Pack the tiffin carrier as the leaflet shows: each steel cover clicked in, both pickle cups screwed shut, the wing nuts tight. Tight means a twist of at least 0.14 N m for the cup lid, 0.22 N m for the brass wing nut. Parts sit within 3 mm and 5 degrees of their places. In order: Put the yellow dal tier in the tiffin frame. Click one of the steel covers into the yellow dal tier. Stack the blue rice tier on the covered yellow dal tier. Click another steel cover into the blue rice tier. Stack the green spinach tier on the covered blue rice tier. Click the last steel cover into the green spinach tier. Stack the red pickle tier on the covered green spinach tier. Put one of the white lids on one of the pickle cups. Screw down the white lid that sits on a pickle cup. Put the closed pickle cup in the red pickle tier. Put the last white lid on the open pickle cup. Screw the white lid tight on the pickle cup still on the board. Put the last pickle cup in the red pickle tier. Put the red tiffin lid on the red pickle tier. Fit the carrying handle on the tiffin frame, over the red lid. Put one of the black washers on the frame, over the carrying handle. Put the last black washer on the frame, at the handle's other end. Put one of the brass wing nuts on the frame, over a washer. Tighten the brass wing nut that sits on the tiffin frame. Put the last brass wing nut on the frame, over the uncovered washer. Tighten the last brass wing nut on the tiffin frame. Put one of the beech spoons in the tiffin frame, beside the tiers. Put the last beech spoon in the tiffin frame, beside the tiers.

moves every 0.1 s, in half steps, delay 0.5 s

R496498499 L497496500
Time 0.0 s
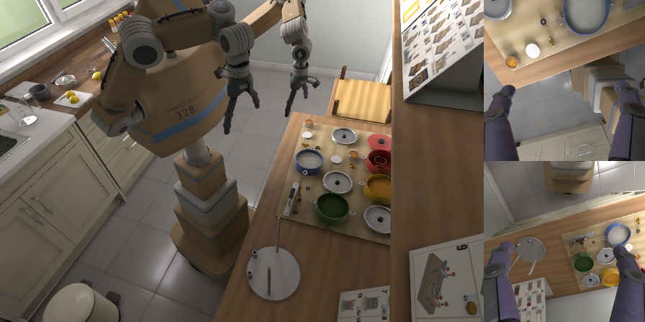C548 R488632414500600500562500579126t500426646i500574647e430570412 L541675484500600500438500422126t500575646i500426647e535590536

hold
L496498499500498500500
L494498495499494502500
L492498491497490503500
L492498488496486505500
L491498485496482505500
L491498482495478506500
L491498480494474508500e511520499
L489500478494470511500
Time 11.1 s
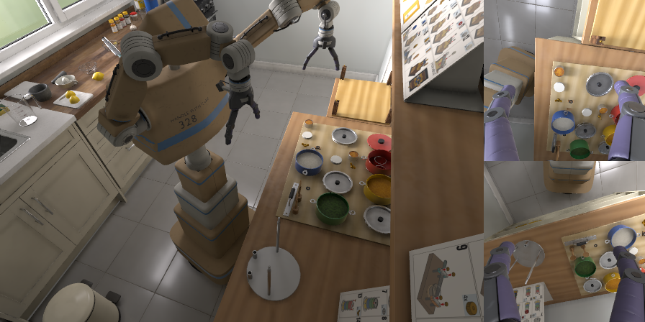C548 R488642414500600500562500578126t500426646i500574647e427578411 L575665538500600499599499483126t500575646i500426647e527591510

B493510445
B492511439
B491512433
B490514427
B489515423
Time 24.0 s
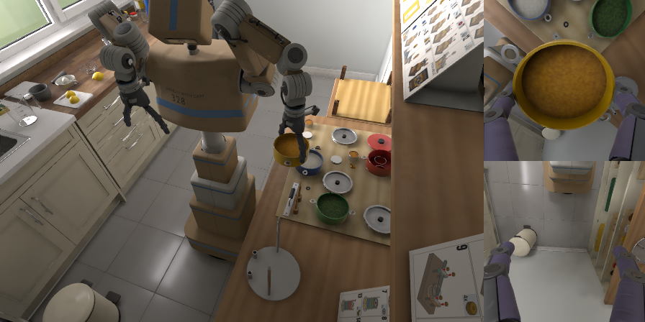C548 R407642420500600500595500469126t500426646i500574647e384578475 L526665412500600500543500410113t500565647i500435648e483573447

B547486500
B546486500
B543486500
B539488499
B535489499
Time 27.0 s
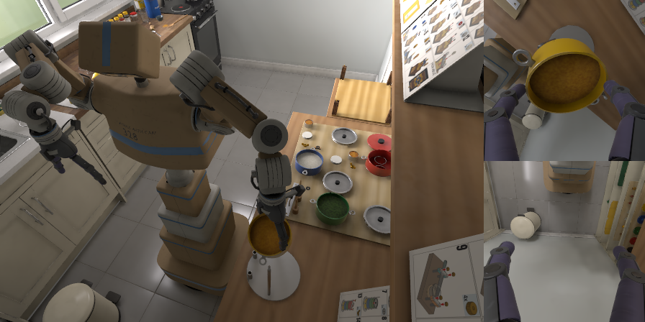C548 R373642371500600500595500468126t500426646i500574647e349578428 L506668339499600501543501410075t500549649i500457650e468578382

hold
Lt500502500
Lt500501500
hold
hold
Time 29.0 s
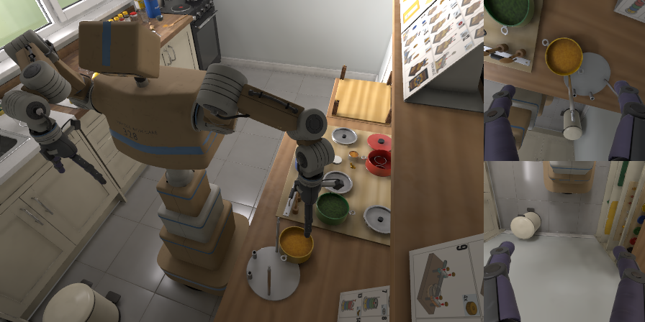C548 R373642372500600500595500468126t500426646i500574647e349578428 L531678358499600500499500400126t500574646i500426647e481584375

L497554503
L497526503
hold
hold
L499496502
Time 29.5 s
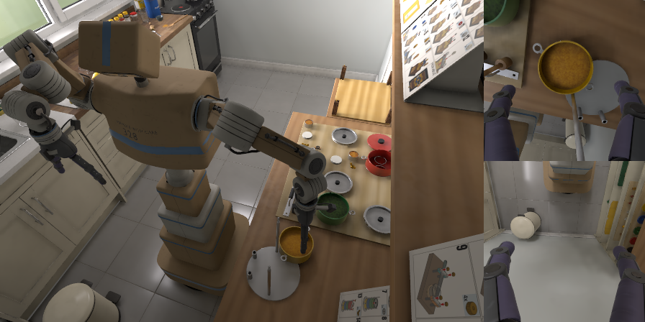C548 R373642371500600500595500468126t500426646i500574647e349578428 L531706358499600501498501400126t500574646i500426647e489599364

L499502502
L493524502495500503500
L489546504492500506500
L492548504493500505500
L496538502e523526498
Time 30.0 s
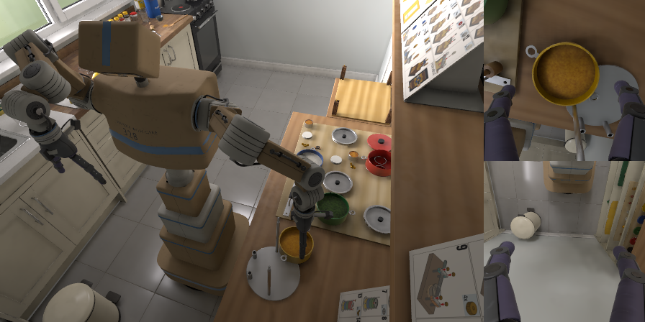C548 R372642371500600500595500468126t500426646i500574647e349578428 L531714358499600500498500400126t500574646i500426647e491604361

L496532502e515522497
L496528502
L497522503
L499514502
hold
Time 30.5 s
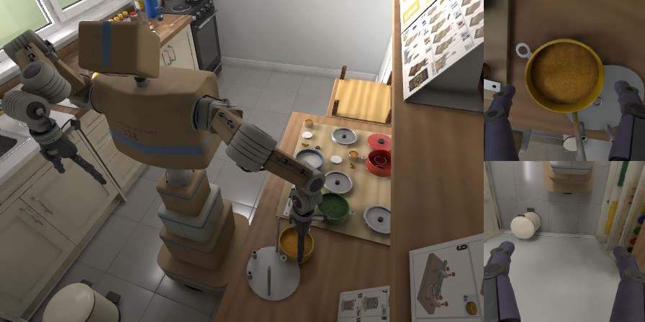C548 R373642371500600500595500468126t500426646i500574647e349578428 L529722358496600497498496400126t500574646i500426647e495610360

hold
hold
Lt500488500i500512500
Lt500487500
Li500511500
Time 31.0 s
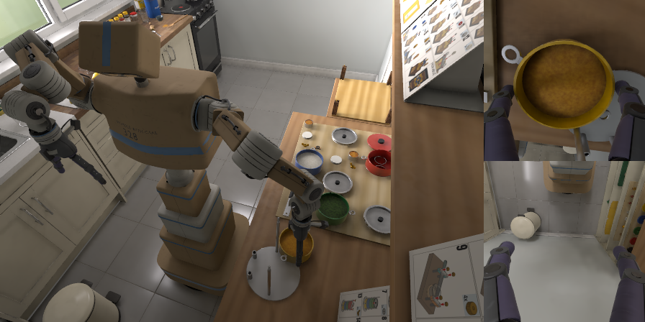C548 R373642371500600500595500468126t500426646i500574647e349578428 L529729357496600496498496400126t500574646i500426647e498615359

Lt500497502i500507503
Lt500487504i500524505
Lt500476504i500540504
Lt500474504i500540503
Lt500472502i500541501
hold
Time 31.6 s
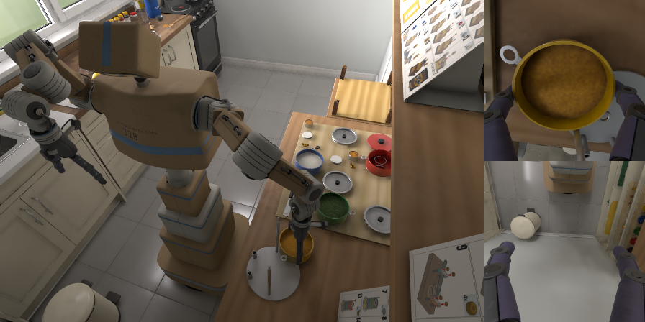C548 R373642371500600500595500468126t500426646i500574647e349578428 L529730357496600496498496400116t500566645i500433646e498615359

hold
Li500542501
hold
L498496506
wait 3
L502476504504500501500
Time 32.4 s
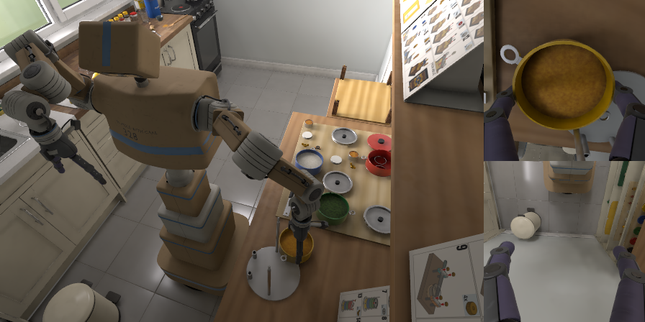C548 R373642371500600500595500468126t500426646i500574647e349578428 L529730357496600496498496400113t500565647i500435648e498615359

L508454506508500499500
L515428504
L516408505
L512394505500498500500
L506392505501496498500
L502390504501496498500
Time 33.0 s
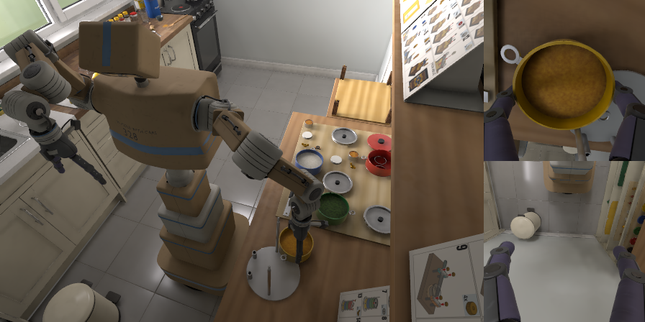C548 R373642371500600500595500468126t500426646i500574647e349578428 L529728358496600497498497400113t500565647i500435648e497614359

L499390502500496500500e475438539
L499388502500496500500e477440543
L500392503501496498500e479450542
L500392503501496498500e482454544
L496394499500494500500e483458546
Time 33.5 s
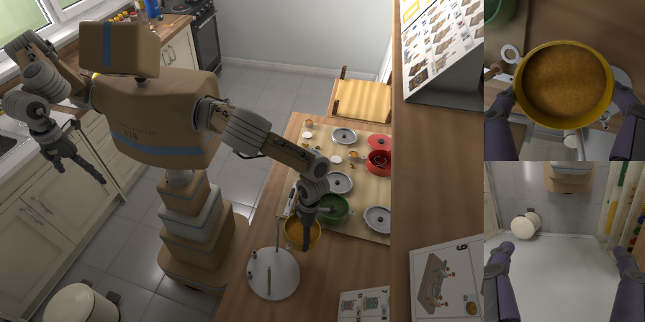C548 R373642372500600500595500468126t500426646i500574647e349578428 L533705359497600500500500400113t500565647i500435648e491599365

L477412484500488500500e480466538
L458438466501480498500e474478525
L439468448501472498500e471490510
L427488438500468500500e470498499
L422500434500466500500e474502494
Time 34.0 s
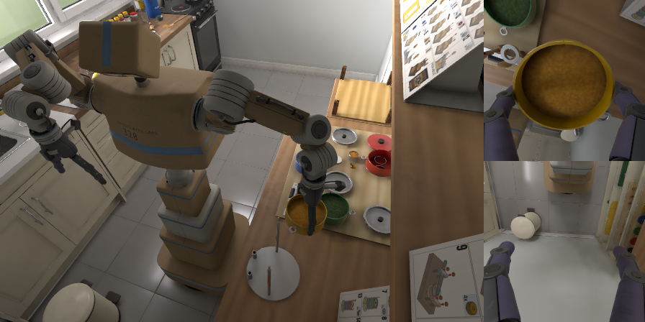C548 R373642371500600500595500468126t500426646i500574647e349578428 L533677359498600500504500400113t500565647i500435648e483583376

L426502439500468500500
L440500453500474500500
L457498467498482499500
L479498485497490500500
hold
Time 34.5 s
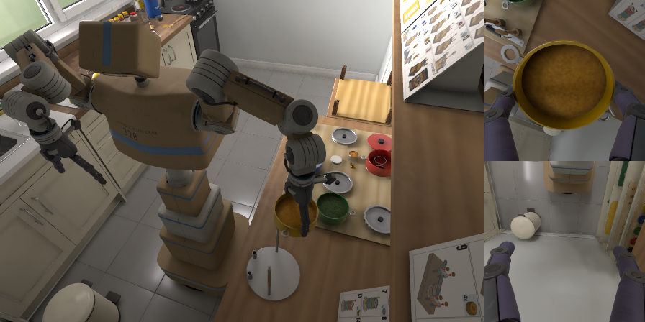C548 R372642371500600500595500468126t500426646i500574647e349578428 L521664348499600500524500403113t500565647i500435648e475578382

hold
L499494504
L497496503
L497512503
L497528503
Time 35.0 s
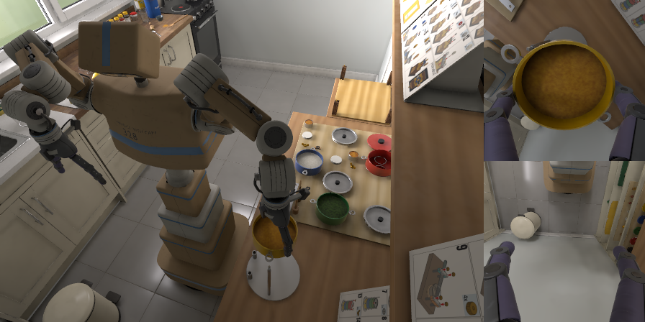C548 R372642371500600500595500468126t500426646i500574647e349578428 L507666336500600500543500410113t500565647i500435648e470579381

L500534503
L500534503
L499526504
L496516505
L496504505
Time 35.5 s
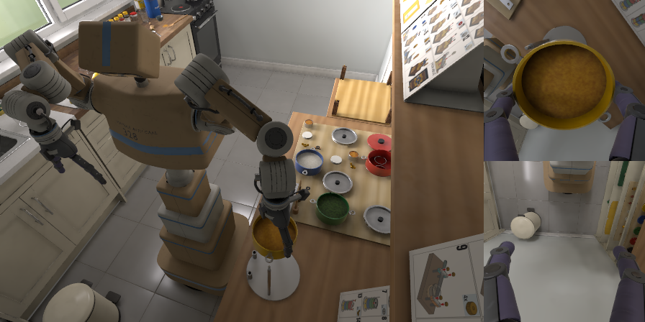C548 R373642371500600500595500468126t500426646i500574647e349578428 L507667336500600500544500410113t500565647i500435648e470579380

hold
hold
L500496503
L500500503
L497504503
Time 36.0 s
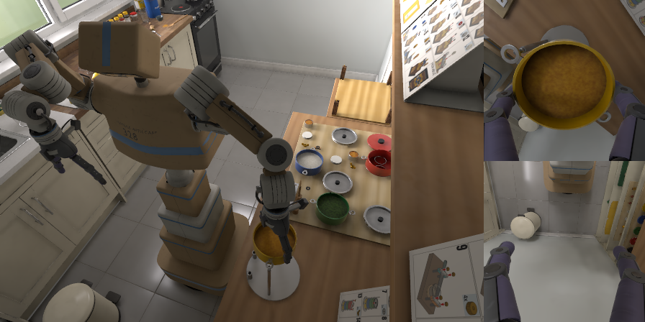C548 R373642371500600500595500468126t500426646i500574647e349578428 L508676336500600500544500410113t500565647i500435648e469583376

L497504503
L497504503
L499504504
L499504504
L500504503
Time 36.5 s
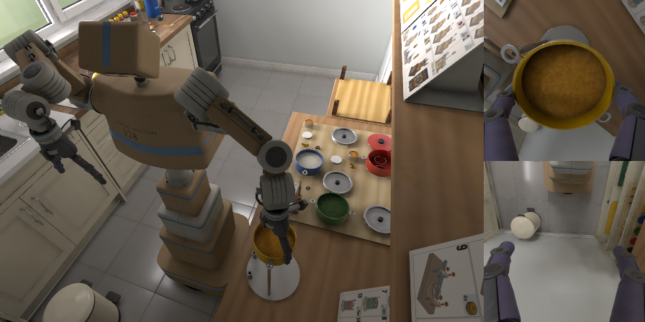C548 R373642371500600500595500468126t500426646i500574647e349578428 L508678336500600500544500410113t500565647i500435648e469583375

L499504502
L497504503
L497502503
L499502504
L499504504
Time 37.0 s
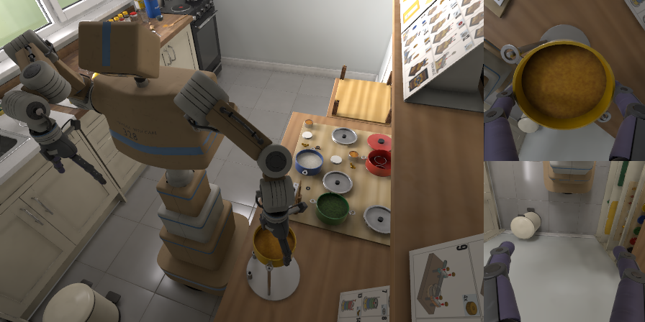C548 R373642371500600500595500468126t500426646i500574647e349578428 L508680336500600500543500410113t500565647i500435648e469584374

hold
hold
hold
hold
hold
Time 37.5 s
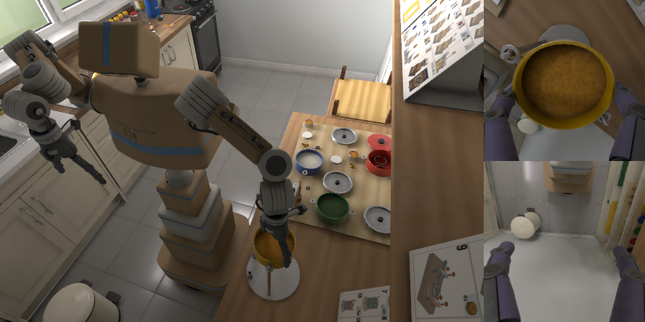C548 R373642371500600500595500468126t500426646i500574647e349578428 L508683336500600500544500410113t500565647i500435648e470586373

hold
hold
L499496504
L499500504
L497504503
L497504503
hold
L499496504
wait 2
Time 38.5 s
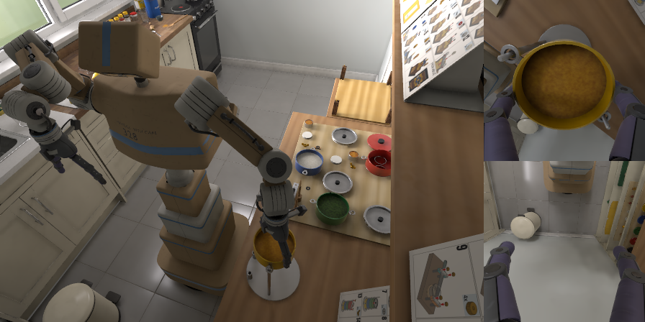C548 R373642371500600500595500468126t500426646i500574647e349578428 L508684336500600500544500410113t500565647i500435648e470586372

hold
L497518503
L497544503
L499562502e510536469
L500570503e512542466
L499576504e512550463
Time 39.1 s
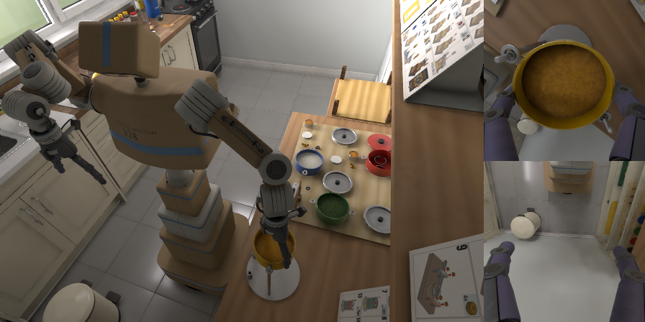C548 R373642371500600500595500468126t500426646i500574647e349578428 L508685336500600500544500410113t500565647i500435648e470587371

L499576504e511552465
L499576504e512556466
L497576503498500499500e513558469
L497570503e507560472
L497562503e499564473
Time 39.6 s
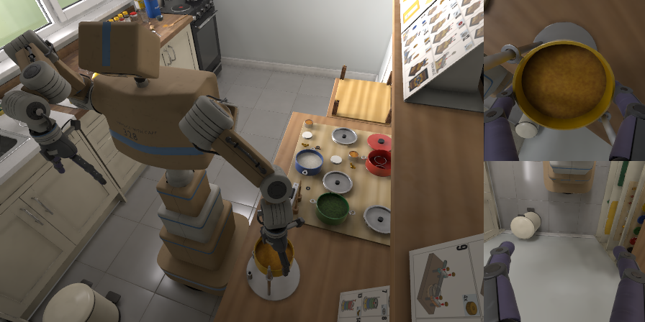C548 R373642371500600500595500468126t500426646i500574647e349578428 L508701336500600500543500410113t500565647i500435648e471594365

L497544503e494556479
L499526504e495538488
L499510504
hold
hold
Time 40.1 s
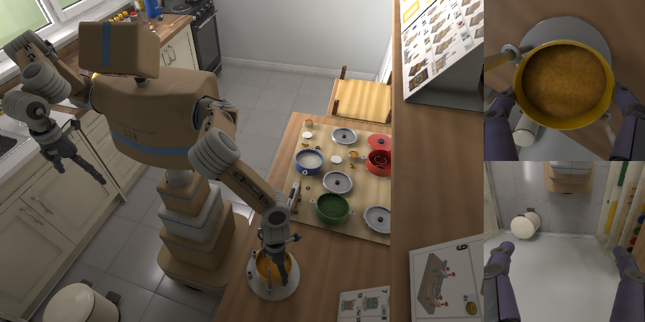C548 R373642371500600500595500468126t500426646i500574647e349578428 L508722336500600500544500410113t500565647i500435648e474609357

hold
hold
hold
L499492502
hold
hold
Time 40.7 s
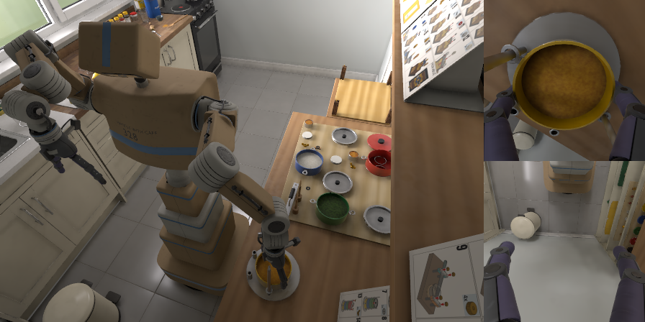C548 R373642371500600500595500468126t500426646i500574647e349578428 L508728336500600500544500410113t500565647i500435648e473617354

hold
L499496504
L499500504
L497504503
L497504503
L497494503
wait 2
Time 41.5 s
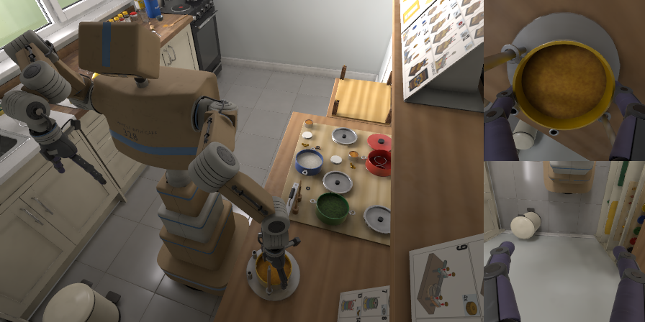C548 R373642371500600500595500468126t500426646i500574647e349578428 L508728336500600500544500410113t500565647i500435648e473617354

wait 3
L500496503t500477502i500536502
Lt500490502i500515503
Lt500501500i500499500
Lt500503500i500497500
Lt500505500i500496501
L497496503t500507500i500495500
hold
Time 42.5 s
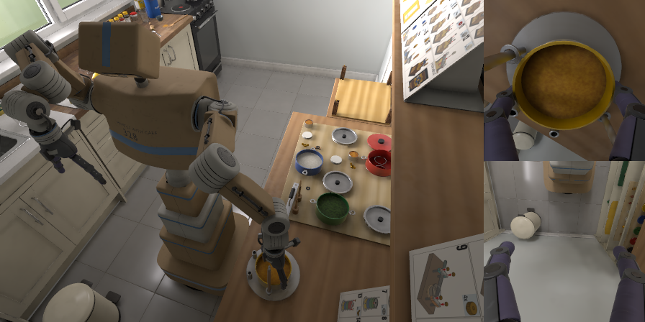C548 R372642371500600500595500468126t500426646i500574647e349578428 L508729336500600500544500410114t500565647i500434648e473618353

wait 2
L499476502i500500499
L500450503
L499422504
L497400503i500499500
L497392503i500499500
